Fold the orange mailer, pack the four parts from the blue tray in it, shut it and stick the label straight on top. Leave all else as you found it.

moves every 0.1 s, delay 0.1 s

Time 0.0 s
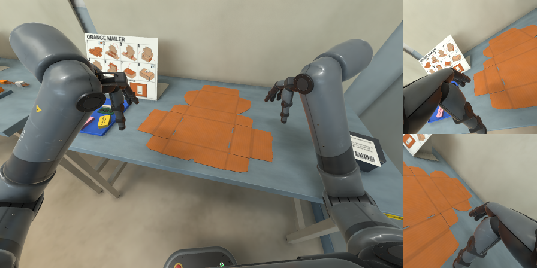C547 R568580352500600501493499600096t517487622i529606624m506607625r482607621e596601277 L446572335500600500507500400096t517513622i529394623m506393625r482393621e397587272

hold
R500498500 L500498500
R500494500e500494500 L500494500e500494500
R500488500e500487499 L500488500e500487499
R500482499e500481499 L500482499e500481499
R500477499e500478501 L500477499e500478501
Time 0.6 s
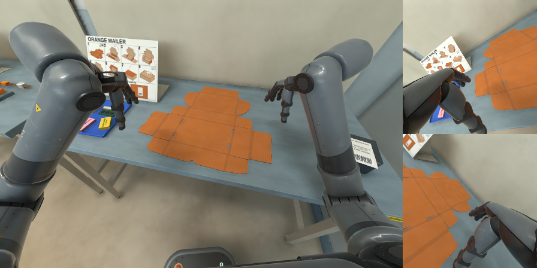C547 R568580352500600501493499600096t517487622i529606624m506607625r482607621e596601277 L446572335500600499507499400096t517513622i529394623m506393625r482393621e397587272

R500472500e500476504 L500472500e501476504
R500475500e500477503 L500475500e501477503
R500479500e500480500 L500479500e500479500
R500480500e500480499 L500481500e500480499
R500479500e500479499 L500480500e500480499
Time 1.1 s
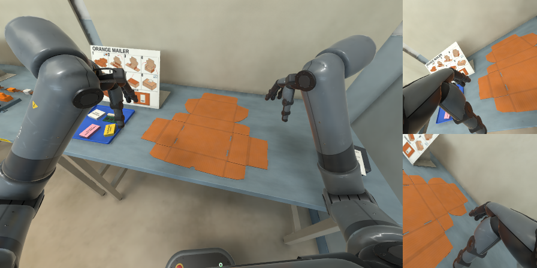C547 R568578352500600501493499600096t517487622i529606624m506607625r482607621e596601278 L446570335500600500507500400096t517513622i529394623m506393625r482393621e397588273

R500478500e500478500 L500478500e500478500
R500478500e500479500 L500478500e500478500
R500479500e500479500 L500479500e500479500
R500479500e500479500 L500479500e500479500
R500479500e500479500 L500478499e500479500
